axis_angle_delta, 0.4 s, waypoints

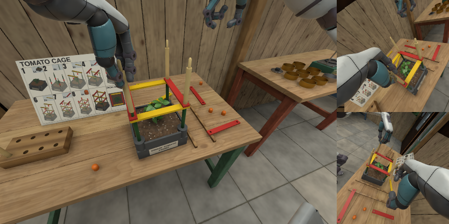R 602 -483 393, 0 0 -100, 34 94 0, 24, tips 24 28 133, 25 89 135, 9 55 92. L 534 -100 347, 0 -3 -100, -75 66 -2, 3, tips 21 -46 153, 34 -71 155, 9 -69 154. Base. Head -32 43. Camera 248 -44 494, 62 -39 -68, -53 -85 0

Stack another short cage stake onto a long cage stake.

right position: 0.0 0.0 0.0; gripper: 2.3; thumb: 0.0 -0.1 0.0; index: 0.0 0.0 -0.1; middle: 0.0 0.0 0.0
left position: 0.0 0.0 -1.7; gripper: 0.3; thumb: 0.0 0.1 0.0; index: 0.0 -0.1 0.0; middle: 0.0 -0.1 0.0
base: 0.0 0.0 0.0
head: 0.1 0.0
